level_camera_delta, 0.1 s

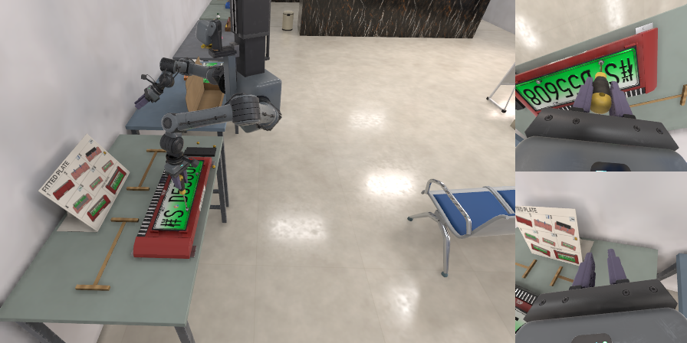R -648 773 1443, -79 53 -32, -38 0 93, 26. L -319 855 908, 0 100 1, -49 1 -87, 31. Base. Camera 1100, 1 66 76, 100 -1 0

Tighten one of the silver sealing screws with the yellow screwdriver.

R500500500500500500500 L500501500500557500491 B500500500
